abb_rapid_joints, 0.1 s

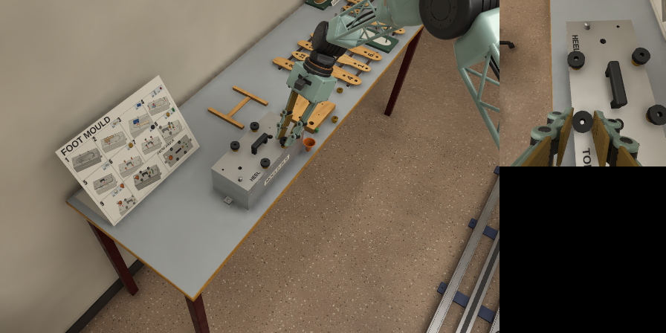R joints 28 57 80 31 55 -125, 882 -285 157, 10 42 -90, 97 -23 0, 30. Torso joints 204. Base. Camera 428 548 1187, 36 -50 -79, -81 -59 1
MoveAbsJ [27.6,56.7,79.7,30.9,54.9,-125.0], vmax, fine, tool0;
g_MoveTo 29.9;
Set_torso [203.6];
Set_base [0.0,0.0,0.0];

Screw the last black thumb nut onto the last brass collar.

MoveAbsJ [27.7,56.4,80.6,31.8,53.6,-124.1], vmax, fine, tool0;
g_MoveTo 20.3;
Set_base [0.0,0.1,0.0];
